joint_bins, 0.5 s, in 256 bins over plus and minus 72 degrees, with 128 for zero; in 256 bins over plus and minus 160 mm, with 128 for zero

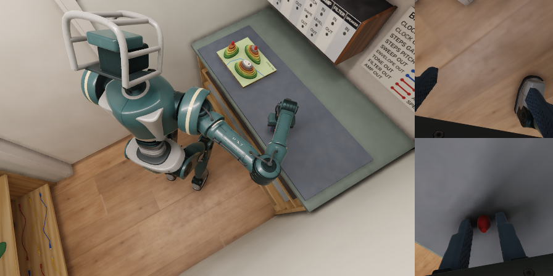R joints 89 119 -102 117 -95 79 -14, 211 -538 827, 0 0 -100, 21 -98 0, 30. L joints 20 36 -113 48 -148 11 -103, 153 362 340, 0 1 -100, 0 -100 -1, 110. Torso joints 321. Base. Camera -278 -442 1773, 33 21 -92, 35 -93 -8

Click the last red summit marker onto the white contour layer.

130 128 126 128 127 128 128 0 128 128 128 128 128 128 128 255 128 128 128 128
